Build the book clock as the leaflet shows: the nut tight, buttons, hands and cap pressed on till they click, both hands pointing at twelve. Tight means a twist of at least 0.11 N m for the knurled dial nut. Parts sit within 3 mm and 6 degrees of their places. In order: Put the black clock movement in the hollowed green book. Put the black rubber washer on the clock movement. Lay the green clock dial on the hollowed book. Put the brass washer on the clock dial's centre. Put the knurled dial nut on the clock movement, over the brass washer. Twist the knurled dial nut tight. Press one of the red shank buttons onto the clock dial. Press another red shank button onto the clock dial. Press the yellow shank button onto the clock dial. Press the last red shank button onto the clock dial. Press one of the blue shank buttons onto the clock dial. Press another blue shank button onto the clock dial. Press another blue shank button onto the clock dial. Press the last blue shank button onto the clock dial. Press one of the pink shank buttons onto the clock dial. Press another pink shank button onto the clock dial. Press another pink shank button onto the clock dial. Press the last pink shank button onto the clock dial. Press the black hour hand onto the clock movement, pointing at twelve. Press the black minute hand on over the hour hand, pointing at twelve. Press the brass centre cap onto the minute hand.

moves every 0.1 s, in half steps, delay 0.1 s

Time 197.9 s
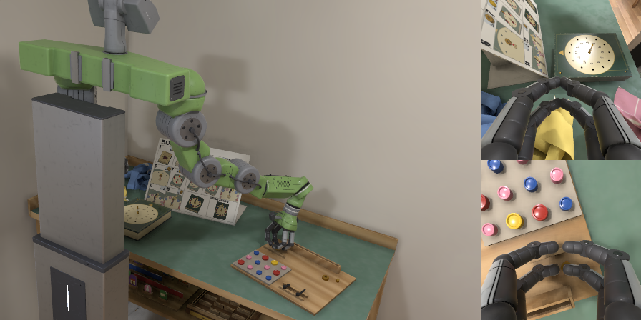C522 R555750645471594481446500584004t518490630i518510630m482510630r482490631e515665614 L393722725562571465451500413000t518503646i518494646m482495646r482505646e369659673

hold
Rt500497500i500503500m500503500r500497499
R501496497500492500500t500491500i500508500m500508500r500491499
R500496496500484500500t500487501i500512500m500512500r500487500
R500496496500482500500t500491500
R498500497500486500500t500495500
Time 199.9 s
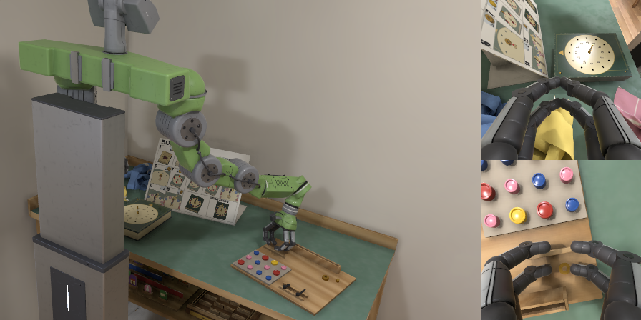C522 R555751646474594478436500577021t518482631i518519630m482519631r482481631e514665616 L393722725562571465451500413000t518503646i518494646m482495646r482505646e369659673

R499512498i500495500m500495500r500505500
R499506498t500503500i500495500m500495500r500505500
R499502498t500503500i500495500m500495500r500505500
Rt500504500i500496500r500504500
Rt500504500
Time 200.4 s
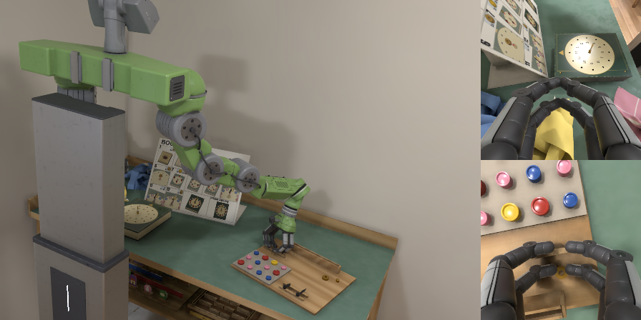C522 R555754646474594478436500577010t518486631i518512630m482512630r482488630e515665616 L393722725562571465451500413000t518503646i518494646m482495646r482505646e369659673

Rt500500499i500498499m500498499r500502499
Rt500504497i500492496m500492496r500508496
Rt500507495i500487493m500487493r500513493
Rt500508496i500488494m500488494r500512494
Rt500499503i500506504m500504503r500496503
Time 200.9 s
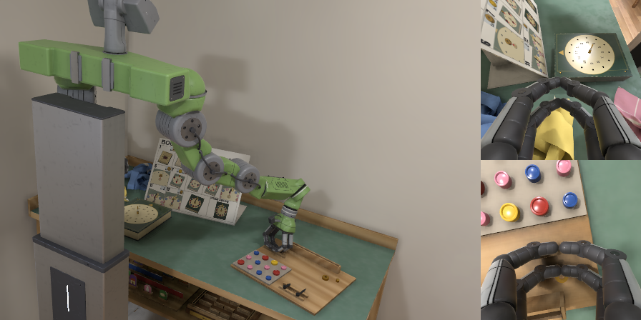C522 R555754646474594478436500577000t518492628i518504627m482506628r482494628e515665616 L393722725562571465451500413000t518503646i518494646m482495646r482505646e369659673

R498496497
R498494497m500504502
R499490498
R501482497i500501500
R499480498
